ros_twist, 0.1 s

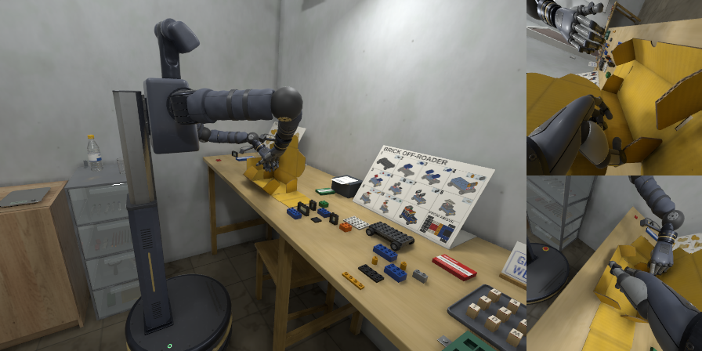R 436 -150 128, 0 -13 -99, 1 99 -13, 0, tips 63 97 79, 23 83 107, 5 88 113, -14 84 109, -33 78 96. L 569 71 67, 46 -15 -88, 3 99 -15, 22, tips 16 -21 106, 17 -73 108, 6 -44 74, -10 -40 66, -22 -39 60. Base. Camera -94 -1082 477, 44 84 -32, 89 -45 3

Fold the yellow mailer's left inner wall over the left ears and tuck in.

right_twist: {linear: {x: 0.000, y: 0.000, z: 0.000}, angular: {x: 0.00, y: 0.00, z: 0.00}}
right_gripper: {position: 0.000}
right_thumb: {thumb_x: 0.005, thumb_y: 0.002, thumb_z: 0.014}
right_index: {index_x: -0.002, index_y: -0.003, index_z: -0.015}
right_middle: {middle_x: 0.005, middle_y: -0.019, middle_z: -0.018}
right_ring: {ring_x: 0.000, ring_y: 0.000, ring_z: 0.000}
right_little: {little_x: 0.000, little_y: 0.000, little_z: 0.000}
left_twist: {linear: {x: 0.000, y: 0.000, z: 0.000}, angular: {x: 0.00, y: 0.00, z: 0.00}}
left_gripper: {position: 0.024}
left_thumb: {thumb_x: 0.000, thumb_y: 0.000, thumb_z: 0.000}
left_index: {index_x: 0.000, index_y: 0.000, index_z: 0.000}
left_middle: {middle_x: 0.000, middle_y: 0.000, middle_z: 0.000}
left_ring: {ring_x: 0.000, ring_y: 0.000, ring_z: 0.000}
left_little: {little_x: 0.000, little_y: 0.000, little_z: 0.000}
cmd_vel: {linear: {x: 0.000, y: 0.000}, angular: {z: 0.00}}
